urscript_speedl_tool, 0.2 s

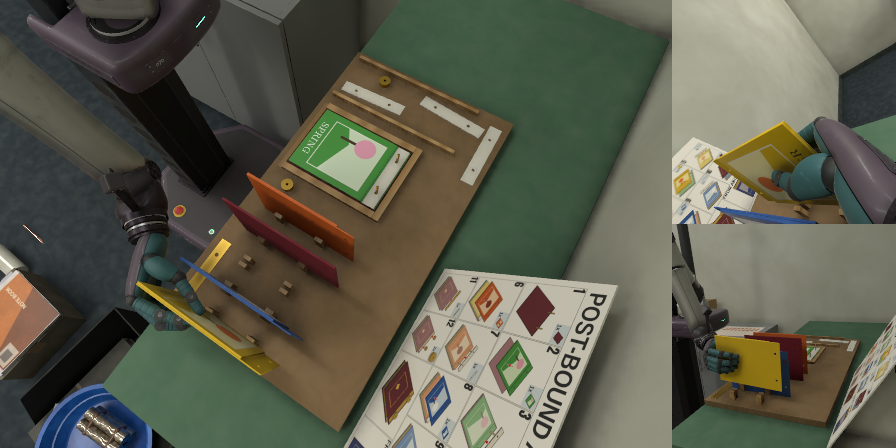R -227 545 65, 83 17 -53, -54 0 -84, 1, tips 16 39 124, 21 54 126, 4 54 124, -13 54 121, -27 52 109. Base. Camera 702, -4 94 34, 100 4 0

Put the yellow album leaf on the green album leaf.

speedl(in_tool([0.206, -0.027, -0.005, 0.00, 0.00, 0.00]), a=5)
rq_move(255)
set_thumb([0.000, 0.000, 0.000])
set_index([0.000, 0.000, 0.000])
set_middle([0.000, 0.000, 0.000])
set_ring([0.000, 0.000, 0.000])
set_little([0.000, 0.000, 0.000])
set_base([0.000, 0.000, 0.00])
